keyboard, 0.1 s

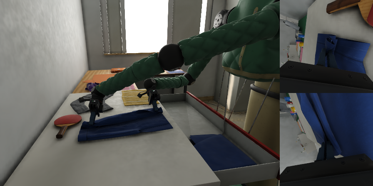R 92 430 953, 13 58 -81, -9 82 57, 4. L -263 429 790, -5 56 -82, -9 82 57, 8. Base. Camera 1285, -1 32 95, 100 2 0

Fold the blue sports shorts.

R> r5 s1 x2 L> r2 x3
